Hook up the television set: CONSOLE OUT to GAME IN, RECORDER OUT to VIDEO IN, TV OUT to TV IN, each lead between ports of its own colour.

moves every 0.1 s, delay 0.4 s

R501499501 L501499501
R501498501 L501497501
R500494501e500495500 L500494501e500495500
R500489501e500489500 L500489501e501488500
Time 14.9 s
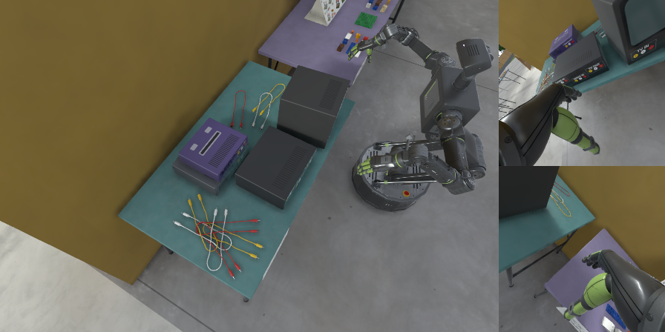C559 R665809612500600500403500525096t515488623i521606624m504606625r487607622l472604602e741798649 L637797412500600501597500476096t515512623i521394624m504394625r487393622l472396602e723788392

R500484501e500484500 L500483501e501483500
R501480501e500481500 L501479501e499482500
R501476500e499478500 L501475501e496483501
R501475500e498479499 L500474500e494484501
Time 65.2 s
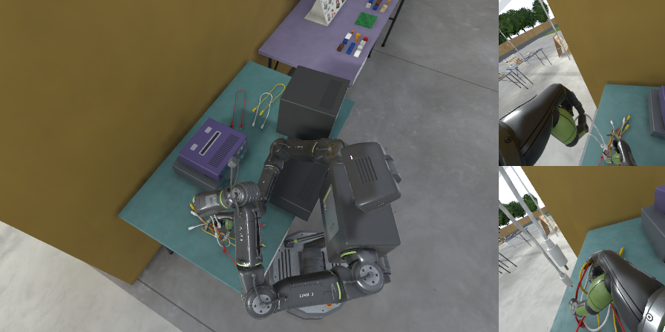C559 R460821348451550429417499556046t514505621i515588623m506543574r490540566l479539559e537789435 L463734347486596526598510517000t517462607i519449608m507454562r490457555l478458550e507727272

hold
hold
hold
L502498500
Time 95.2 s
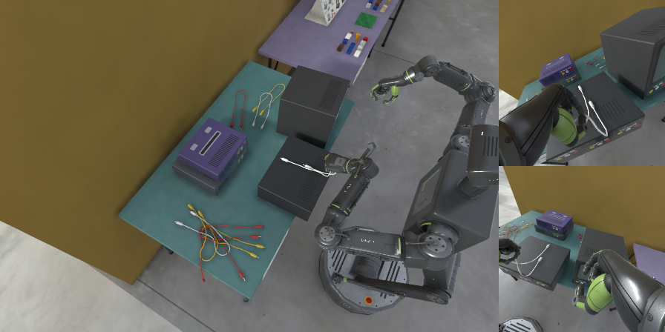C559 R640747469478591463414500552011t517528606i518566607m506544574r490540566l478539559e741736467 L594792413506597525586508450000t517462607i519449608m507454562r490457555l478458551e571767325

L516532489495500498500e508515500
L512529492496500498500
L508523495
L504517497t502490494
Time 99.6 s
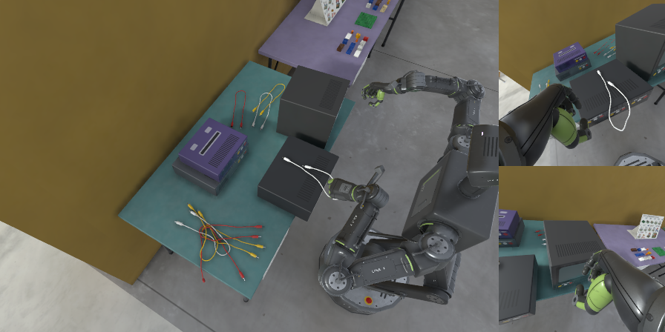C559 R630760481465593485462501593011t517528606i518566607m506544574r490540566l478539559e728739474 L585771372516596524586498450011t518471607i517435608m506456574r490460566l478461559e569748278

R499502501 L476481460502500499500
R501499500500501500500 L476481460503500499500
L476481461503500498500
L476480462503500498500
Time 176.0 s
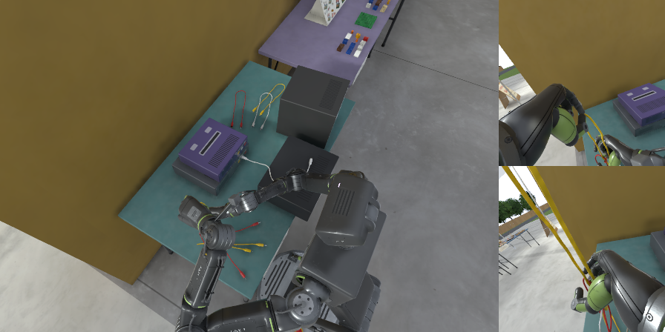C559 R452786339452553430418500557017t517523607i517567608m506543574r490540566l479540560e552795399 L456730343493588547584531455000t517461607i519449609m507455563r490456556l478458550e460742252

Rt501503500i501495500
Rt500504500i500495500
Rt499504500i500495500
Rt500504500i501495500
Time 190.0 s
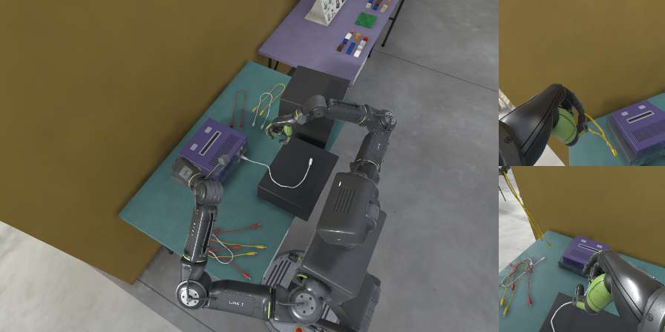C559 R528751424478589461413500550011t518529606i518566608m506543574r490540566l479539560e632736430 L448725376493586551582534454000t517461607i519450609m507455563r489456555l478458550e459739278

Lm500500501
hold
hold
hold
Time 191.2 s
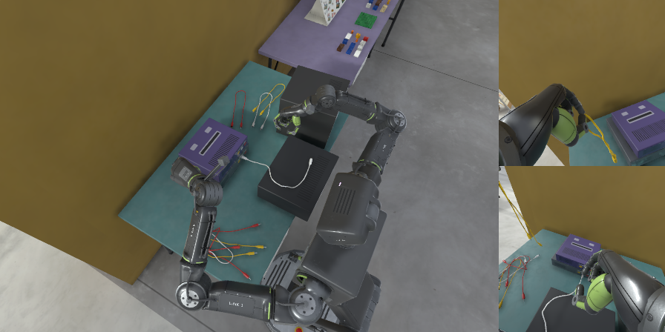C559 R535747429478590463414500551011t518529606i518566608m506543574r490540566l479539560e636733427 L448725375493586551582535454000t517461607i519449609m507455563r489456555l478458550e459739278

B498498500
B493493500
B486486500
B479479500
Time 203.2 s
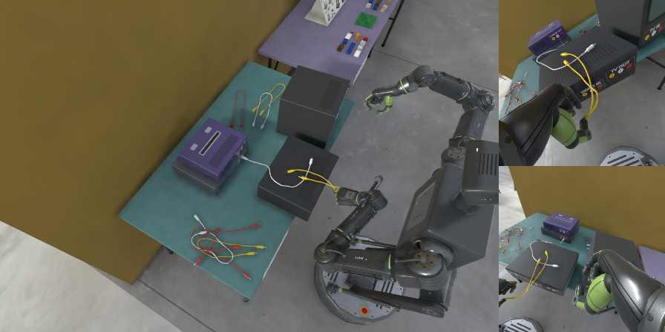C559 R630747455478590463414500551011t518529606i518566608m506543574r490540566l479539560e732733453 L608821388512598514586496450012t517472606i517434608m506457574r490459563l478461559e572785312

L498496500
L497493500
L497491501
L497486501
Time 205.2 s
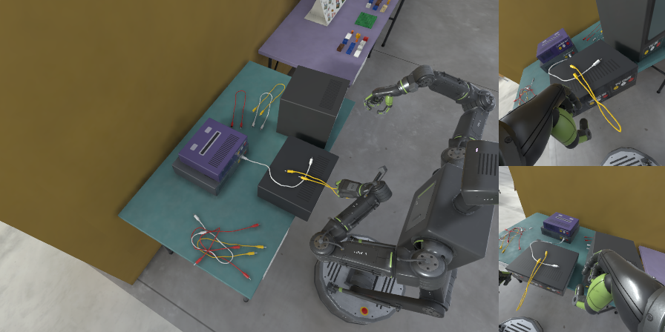C559 R630747455478590463414500551011t518529606i518566608m506543574r490540566l479539560e732733453 L606804389512598514587496450010t517471607i517435608m506457574r490459566l478461559e566772319

hold
hold
hold
hold
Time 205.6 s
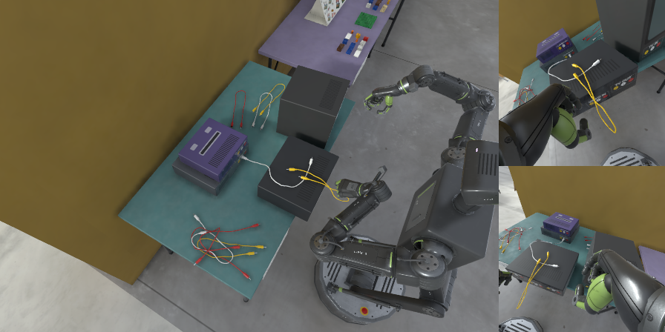C559 R630747455478590463414500551011t518529606i518566608m506543574r490540566l479539560e732733453 L606804390512598513587496450010t517471607i517435608m506457574r490459566l478461559e567772319

hold
hold
hold
hold
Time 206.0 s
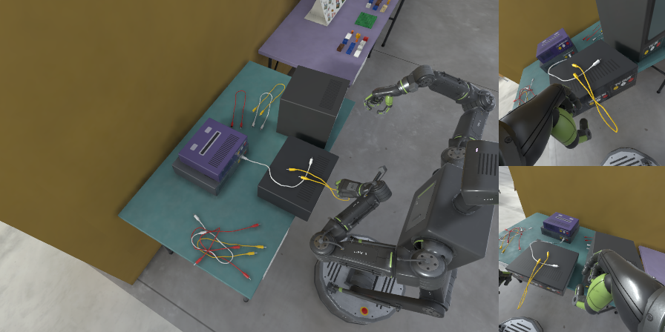C559 R630747455478591463414500551011t518529606i518566608m506543574r490540566l479539560e732733453 L606804390512598513587496450010t517471607i517435608m506457574r490459566l478461559e567772319

R498492497501503500500 L496482494501500500500e491481500
R494487496501506500500 L492466489502500500500e482461496
R488494493501509499500 L485460483502501499500e478449484
R483505490502511498500 L479460477503501499500e477444469
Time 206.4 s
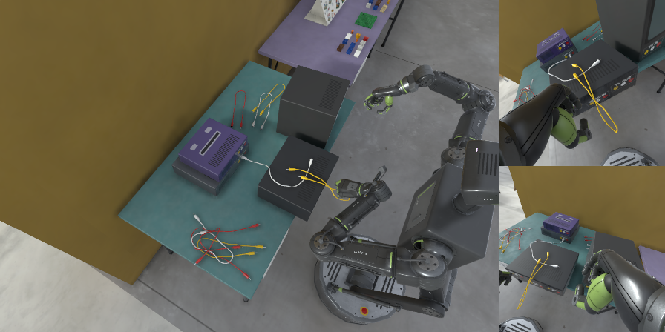C559 R630747455478590463414500551011t518529606i518566608m506543574r490540566l479539560e732733453 L606804390512598514587496450010t517471607i517435608m506457574r490459566l478461559e567772319

R479513488502512499500 L474464471503500499500e480453454
R476517486502513499500 L471469468503500498500e489471446
R473520485502513499500 L469474466503500498500e496485440
R469523484502513499500 L467477465503500499500e501490435
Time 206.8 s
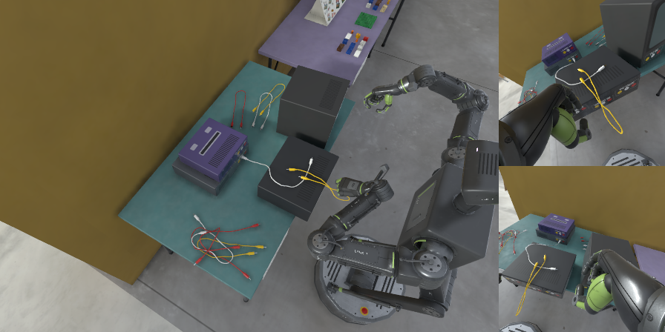C559 R627745454476591467420500560011t518529606i518566608m506543574r490540566l479539560e724737458 L600790385513598516586497450010t517471607i517435608m506457575r490459566l478461559e557752311

R466525483502513499500 L466478465503500499500e508494436
R465527482501513498500 L467480465502501499500e513500438
R463527482501513498500 L467481465502501499500
R461529481502514499500 L466481464502500499500
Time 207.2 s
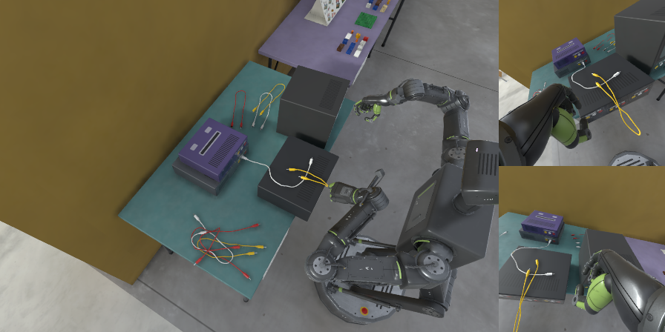C559 R615753449472592474433500574011t518529606i518566608m506543574r490540566l479539560e708745463 L587777371515597521586497450010t517471607i517435608m506457575r490459566l478461559e554743285

R461529481502514499500 L467481464503500499500
R461530480502514498500 L466481464503500499500
R461530481502514498500 L466482465503500499500
R462531482501514498500 L467482465502500499500
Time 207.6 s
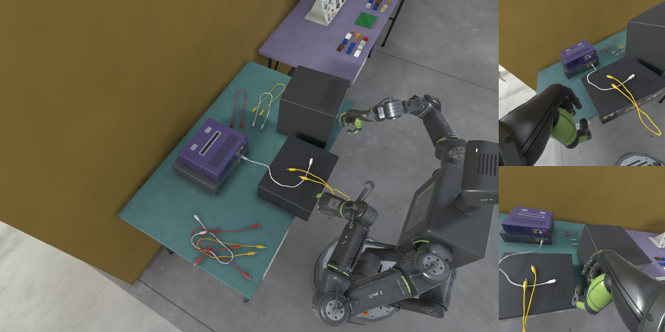C559 R600764443470593480447501585011t518529606i518566608m506543574r490540566l479539560e689752465 L573769359517596524586498449010t517471607i517435608m506457575r490459566l478461559e559742264

R463533483501514498500 L467481465502500499500
R464534483501513499500 L467480466503500499500
R466536484501513499500e463513470 L467480466503500499500
R470539486501514498500e468512470 L468479467503500499500
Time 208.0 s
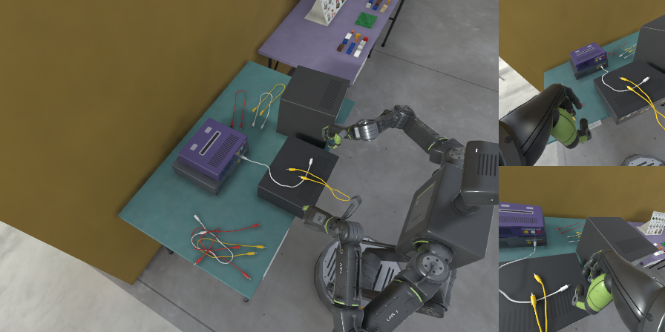C559 R580779434469595490469500595011t518529606i518566608m506543574r490540566l479539560e658763455 L556761341519594529586499449010t517471607i517435608m506457575r490459566l478461559e574739240

R477540490500512498500e476514472 L473480472503500500500
R484541493500510499500e485515476 L478482477503500500500
R493535497500507500500 L489490488
R498527499500504500500 L498495497
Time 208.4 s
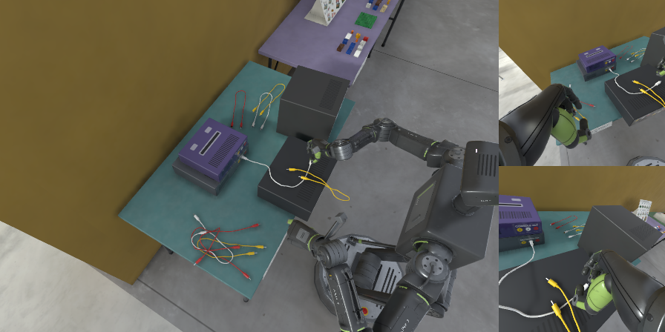C559 R566793428470595496486500599011t518529606i518566608m506543574r490540566l479539560e645768446 L542753328520592533586499449010t517471607i517435608m506457575r490459566l478461559e580738233

R500514501 L502498501500500500500
R501504501
hold
hold
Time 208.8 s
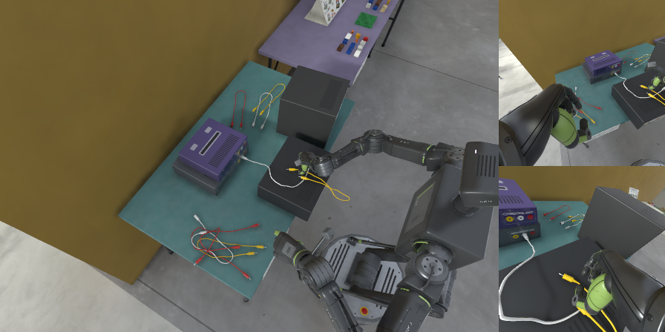C559 R557810425473596501502500600011t518529606i518566608m506543574r490540566l479539560e637774435 L532747318521591536586500449010t517471607i517435608m506457575r490459566l478461559e582738231

hold
L502499501
hold
hold
hold
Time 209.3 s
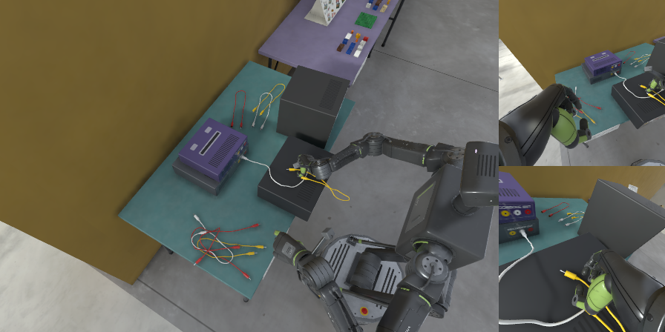C559 R557814425473596501503499600011t518529606i518566608m506543574r490540566l479539560e637775434 L532747318522591536586500449010t517471607i517435608m506457575r490459566l478461559e582738231

hold
R502499501 L502498501
R502499502 L503498502
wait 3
R496501503
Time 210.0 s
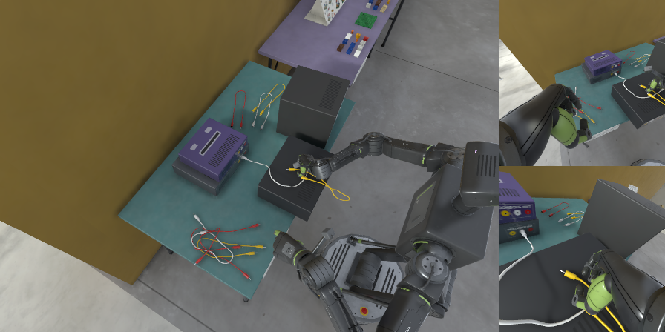C559 R557814425473596501503499600011t518529606i518566608m506543574r490540566l479539560e638775434 L532747318522591536586500449010t517471607i517435608m506457575r490459566l478461559e582738232

R492503506
R489505508
R489507508
R494509505
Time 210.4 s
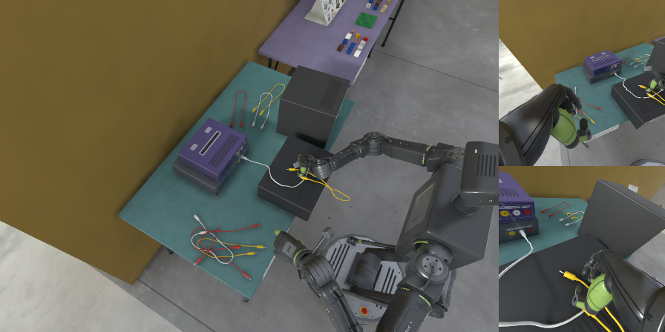C559 R557814425473596501503500600011t518529606i518566608m506543574r490540566l479539560e637775434 L532747319522591536586500449010t517471607i517435608m506457575r490459566l478461559e582738232

R499509501499499501500
R502509500
R502506501500500500500
R502504501
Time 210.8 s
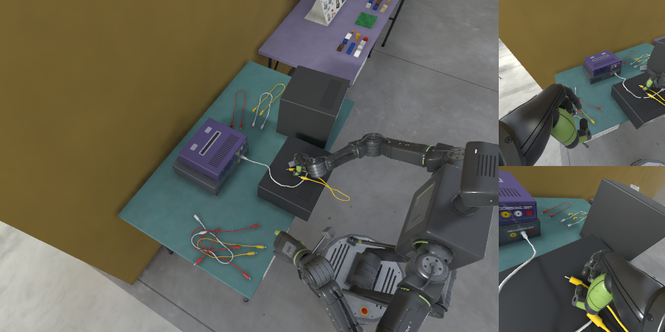C559 R552817429473596501503500600011t518529606i518566608m506543574r490540566l479539560e635775432 L532747319522591536586500449010t517471607i517435608m506457575r490459566l478461559e582738232

R501503500
hold
hold
hold
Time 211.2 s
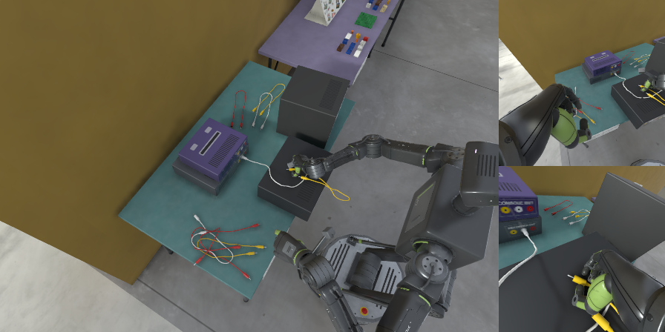C559 R552821429473596500502500600011t518529606i518566608m506543574r490540566l479539560e636777431 L532747319522591536586500449010t517471607i517435608m506457575r490459566l478461559e582738232

hold
R502499500
R502498499t500504500i500495500
hold
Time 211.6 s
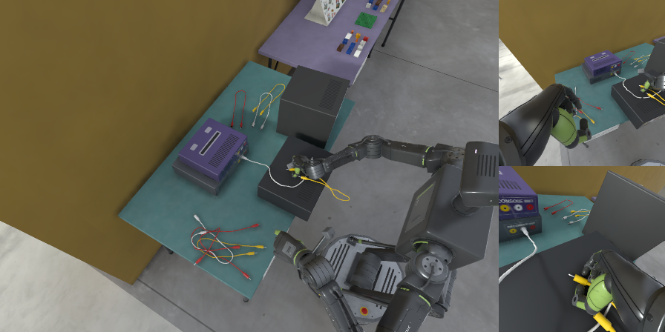C559 R552822429473596500502500600011t517529606i518566608m506543574r490540566l479539560e636777431 L532747319522591536586500449010t517471607i517435608m506457575r490459566l478461559e582738232

Ri501495500
R501499500t500502500i501495500
Rt500502500i501495500
Rt500502500i500495500
Rt500501498i500497498
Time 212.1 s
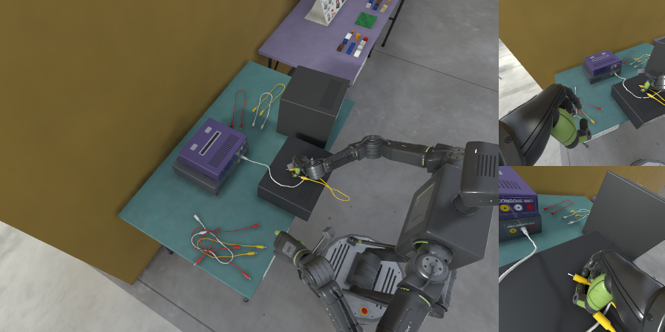C559 R552822428473596500502500600005t518532606i518561608m506543574r490540566l479539560e636777431 L532747319522591536586500449010t517471607i517435608m506457575r490459566l478461559e582738232

Rt501509495i501491494m500500498r500500498l500500498
Rt502515491i503486490m500500497r500500497
Rt502516491i503486491m500500497r500500497l501500497
Rt502517491i503484491m500500497r500500497
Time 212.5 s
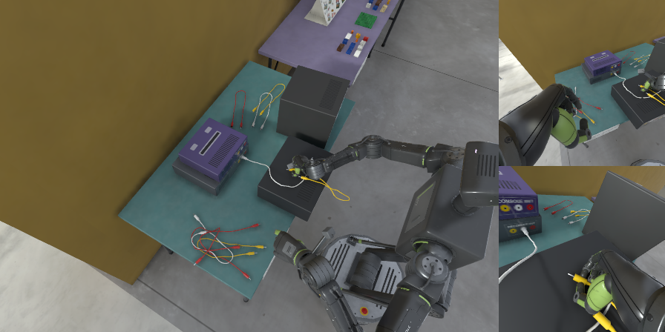C559 R552822428473596500502500600002t517533607i518557608m506543574r490540566l479539560e636777431 L532747319522591536586500449010t517471607i517435608m506457575r490459566l478461559e582738232

Rm500500497r500500497l501501498
Ri503484490m500500497r500500497l500500498
R501500501m500500497r500500497l500500498
hold
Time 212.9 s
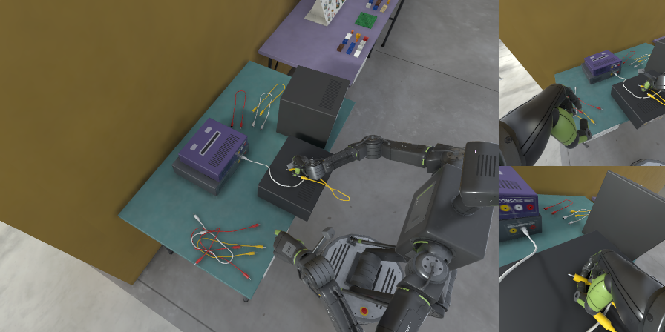C559 R552822428473596500502500600000t518535605i519556607m506543570r490540562l479539557e636777431 L532747319522591536586500449010t517471607i517435608m506457575r490459566l478461559e582738232

Rm500500497r500501498l500501498
R501500500
R501501500
Rm500501498r499501498l500501498
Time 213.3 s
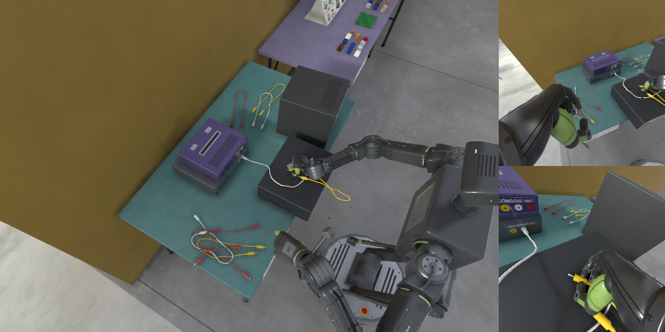C559 R552822428473596500502500600000t517535606i519556607m506543567r490540559l479540554e636777431 L532747319522591536586500449010t517471607i517435608m506457575r490459566l478461559e582738232

R502498500
R502495501
R501491501m500501499r500502499
R501488500
Re498494502
hold
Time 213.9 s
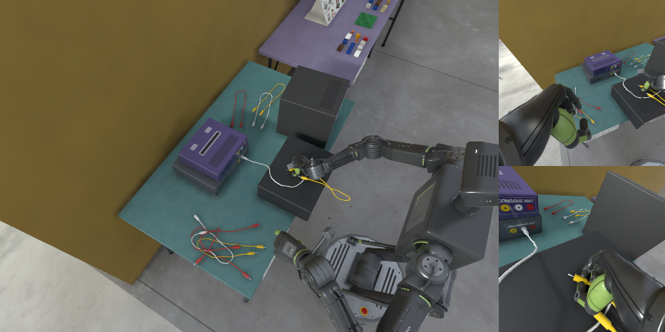C559 R552822428473596500502500600000t517535605i519556607m506544563r490541556l478541551e636777431 L532747319522591536586500449010t517471607i517435608m506457575r490459566l478461559e582738232

R501498501
hold
R502497501
R503488501500502500500
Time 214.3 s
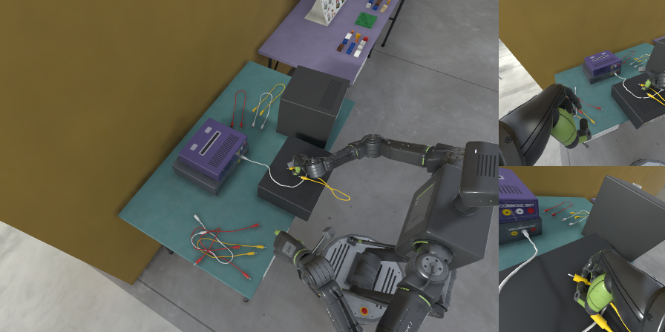C559 R552819428473596500502500600000t517535605i519556607m506545562r490543556l478541551e636776432 L532747319522591536586500449010t517471607i517435608m506457575r490459566l478461559e582738232

R505477504501504500500
R511470509503507500500
R519468517504511500500
R525475523504513500500
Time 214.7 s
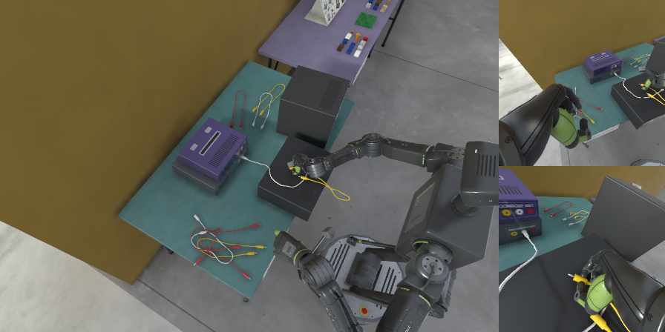C559 R552818428473596500502500600000t517535605i519556607m506545562r490543556l478541551e636775432 L532747319522591536586500449010t517471607i517435608m506457575r490459566l478461559e582738232

R529483527504513499500e511491517
R529490526503511499500e511480523
R528493524503510499500e511471525
R530496527503510498500e513469524
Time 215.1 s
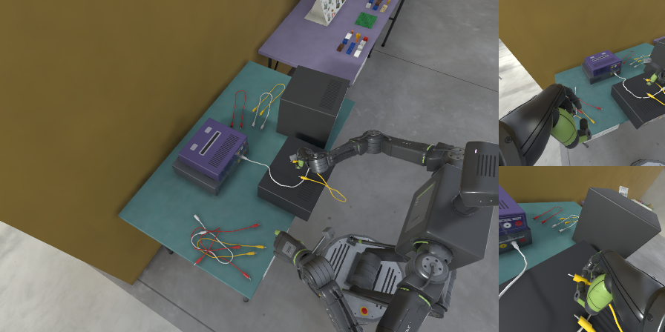C559 R556807432473596507513497599000t517535605i519556607m506545562r490543556l478541551e636772435 L532747318522591536586500449010t517471607i517435608m506457575r490459566l478461559e582738232

R531497529503510498500e516472522
R529498526502509499500e515480517
R525498521502508499500e511484512
R514499512501505499500
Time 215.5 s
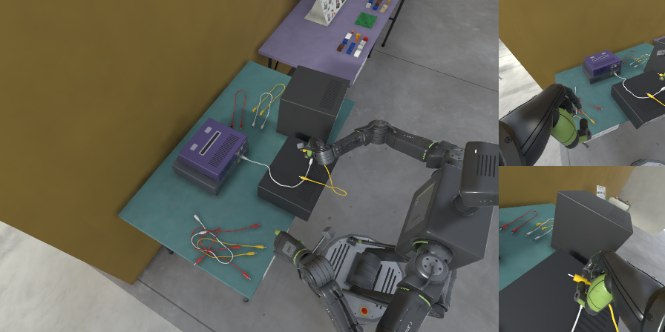C559 R569802444476596516530491595000t517535605i519556607m506545562r490543556l478541551e641764444 L532747319522591536586500449010t517471607i517435608m506457575r490459566l478461559e582738232

R505499504
hold
hold
hold
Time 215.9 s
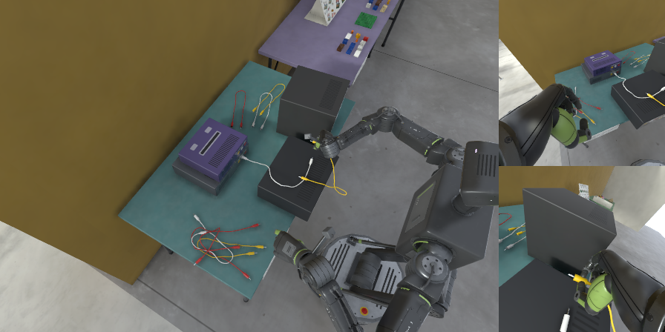C559 R582801455480595524544487589000t517535605i519556607m506545562r490543556l478541551e649754453 L532747319522591536586500449010t517471607i517435608m506457575r490459566l478461559e582738232

B505504503
B513510509
B523518515
B531525520
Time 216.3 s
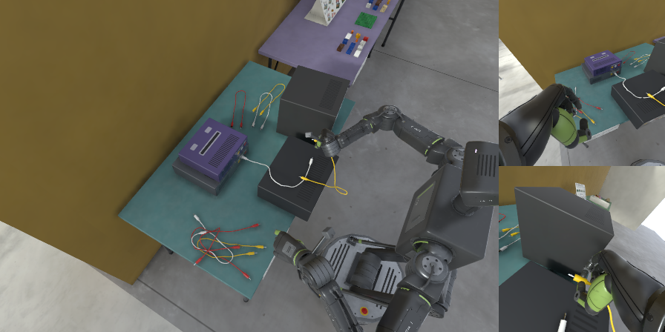C559 R582801456481595524544487589000t517535605i519556607m506545562r490543556l478541551e649754453 L532747318522591536586500449010t517471607i517435608m506457575r490459566l478461559e582738232

B539531525
B544535529
B547538531
B549540533
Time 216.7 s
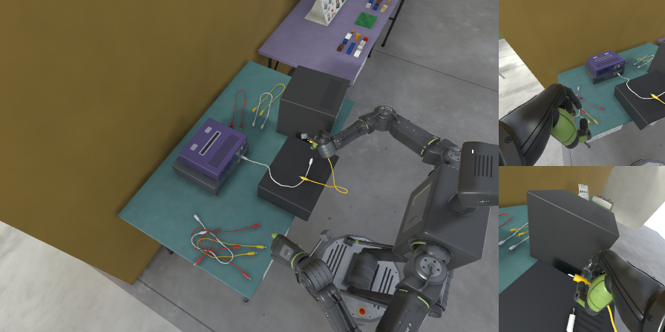C559 R571801452480595523541487590000t517535605i519556607m506545562r490543556l478541551e632754450 L526746314520591537587501452010t517471607i517435608m506457575r490459566l478461559e575738227

B550540533
B549539532
R502498501500500500500 B546537531
B540533527
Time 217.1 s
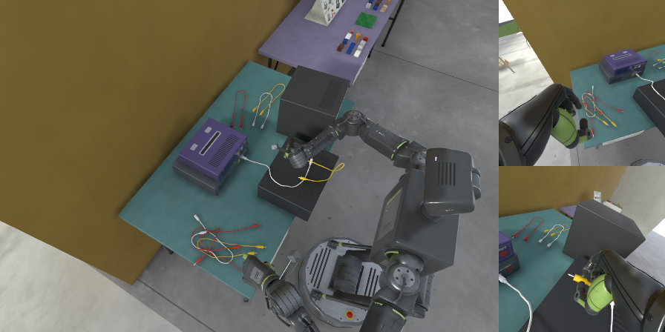C559 R534801438478595521533487594000t517535605i519556607m506545562r490543556l478541551e595754442 L501747296517591539592500460010t517471607i517435608m506457575r490459566l478461559e559738214

B535528523
B527521518
R504499502 B518514512
B508507506
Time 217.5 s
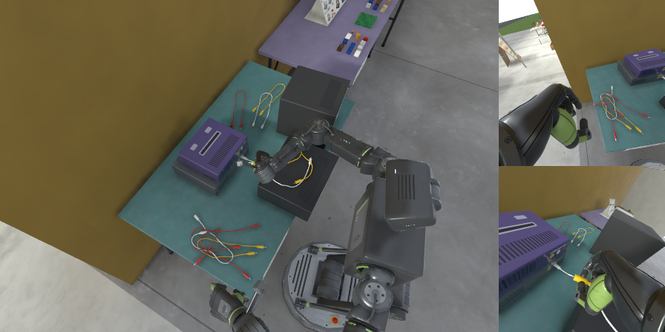C559 R498801420477595519523486596000t517535605i519556607m506545562r490543556l478541551e560754430 L479747275513591540595500469010t517471607i517435608m506457575r490459566l478461559e546738200

hold
hold
hold
hold
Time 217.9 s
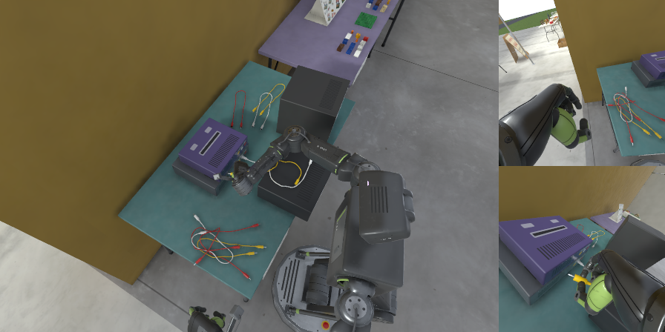C559 R481801410476595518519486597000t517535605i519556607m506545562r490543556l478541551e546754425 L469747264511591541596500473010t517471607i517435608m506457575r490459566l478461559e541737193

hold
hold
hold
hold
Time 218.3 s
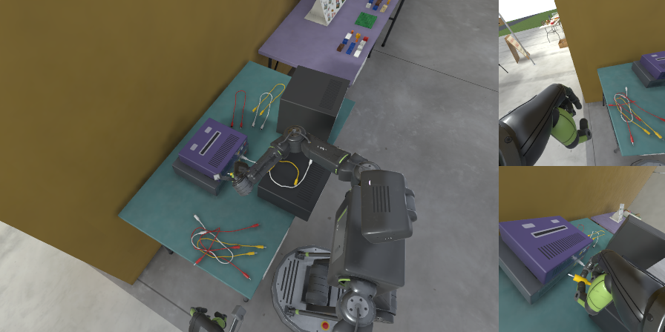C559 R482801410475595518519487597000t517535605i519556607m506545562r490543556l478541551e546754425 L471746265511591541596500473010t517471607i517435608m506457575r490459566l478461559e541738193

hold
hold
R508500512501503500500e504497505
R515501524502506500500e509491512
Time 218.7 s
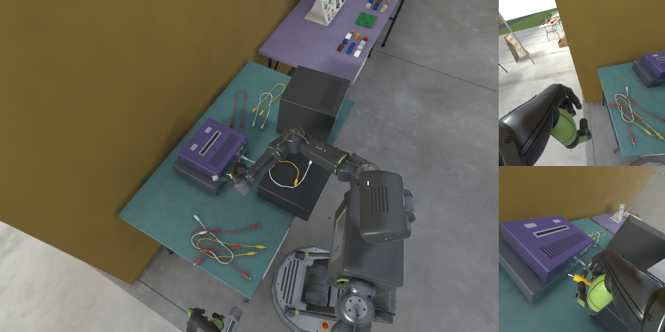C559 R481801409476595518519486597000t517535605i519556607m506545562r490543556l478541551e546754424 L469747264511591541596500473010t517471607i517435608m506457575r490459566l478461559e540738194

R522503535503509499500e514491516
R527506541503512499500e517495517
R528512543503513498500e520500517
R526518539504512498500e518506513
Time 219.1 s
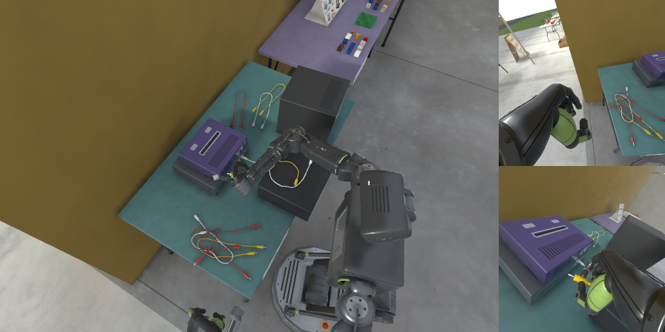C559 R483801413476595520522485596000t517535605i519556607m506545562r490543556l478541551e548752427 L469747264511591541596500473010t517471607i517435608m506457575r490459566l478461559e540738194

R522528533504511498500e513512507
R518537527503509499500t503517491e508517502
R514544520502508499500e504521497
R510547514502506499500e499522492
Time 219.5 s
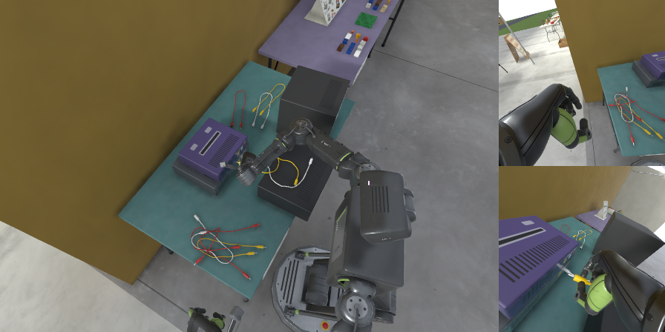C559 R493805428481595527536481592000t517535605i519556607m506545562r490543556l478541551e555751433 L470747264511591541596500473010t517471607i517435608m506457575r490459566l478461559e540738194

R507547509501504499500e496522489
R505542505501503500500e494522487
R503535503501502500500e494519487
R502526501500501500500
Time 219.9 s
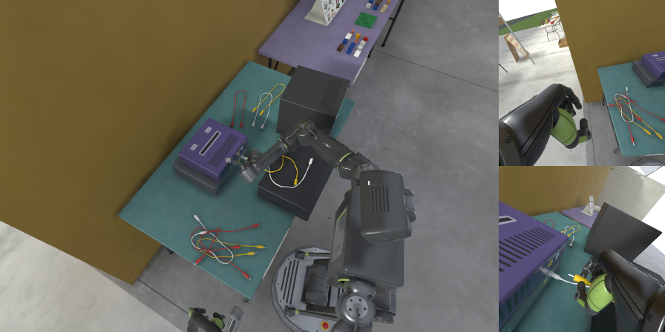C559 R502823441489594534549476584000t518535606i519556607m506545562r490543556l478541551e558761433 L470747264511591541596500473010t517471607i517435608m506457575r490459566l478461559e540738194

R502514500t502518490i503483489
hold
hold
hold
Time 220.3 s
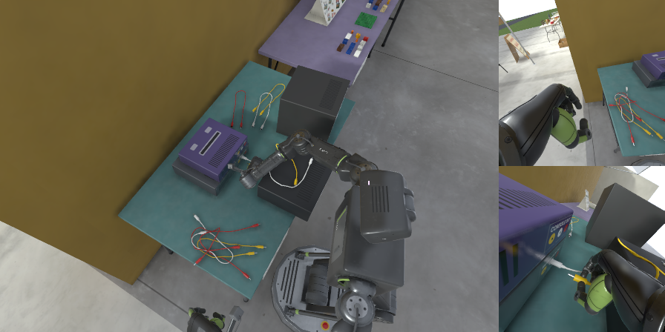C559 R503839444491593536552474581000t518535606i519556607m506545562r490543556l478541551e557767429 L470747264511591541596500473010t517471607i517435608m506457575r490459566l478461559e540738194

hold
R495499504
R489499507
R485499508
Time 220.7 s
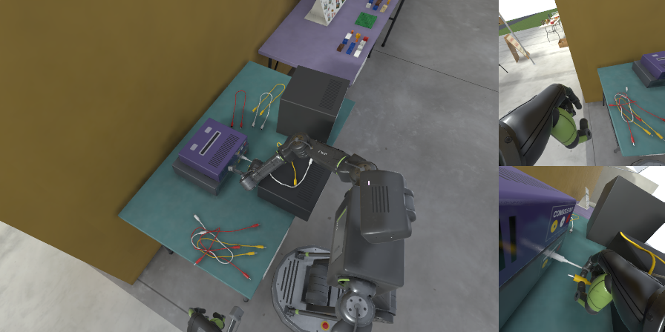C559 R504843444491593535552474581000t517535606i520556608m506545562r490543556l478541551e557769428 L470747264511591541596500473010t517471607i517435608m506457575r490459566l478461559e540738194

R484499510501500501500
R486498509
R490498507
R495498504
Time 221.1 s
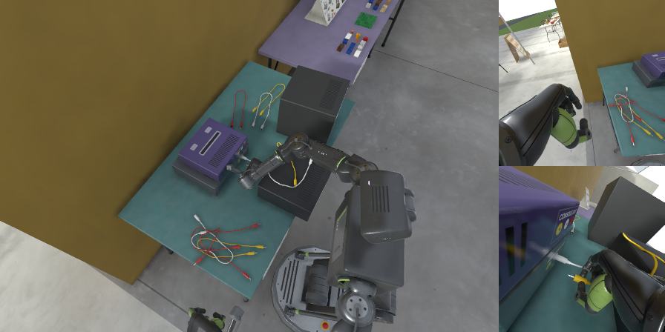C559 R500843446491593535553474581000t517535606i520556608m506545562r490543556l478541551e554770426 L470747264511591541596500473010t517471607i517435608m506457575r490459566l478461559e540738194

hold
hold
hold
hold
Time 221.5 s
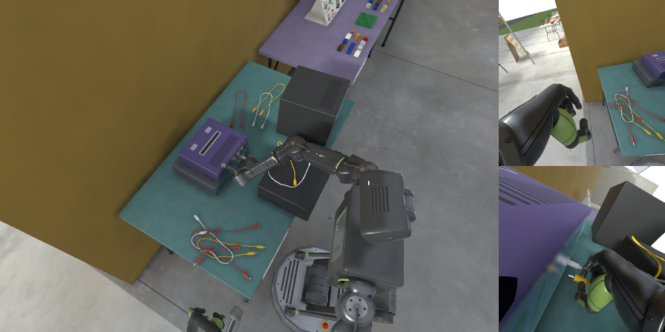C559 R494843449491593536553474581000t517535606i520556608m506545562r490543556l478541551e551770423 L470747264511591541596500473010t517471607i517435608m506457575r490459566l478461559e540738194

hold
R501500500
R501501500
hold
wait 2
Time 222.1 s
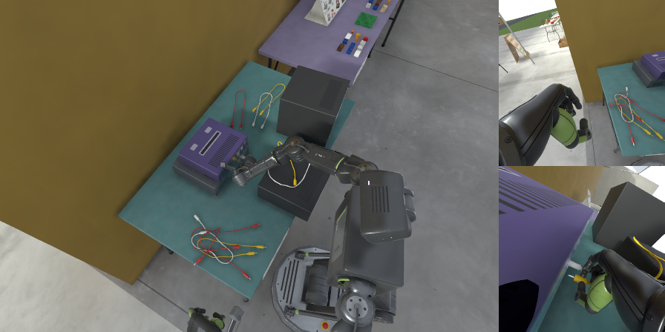C559 R494843449490593536553474581000t517535606i520556608m506545562r490543556l478541551e551770423 L470747264511591541596500473010t517471607i517435608m506457575r490459566l478461559e540738194

R500498501499504499500
R498498502498507498500
R497498502499505499500
R497498502
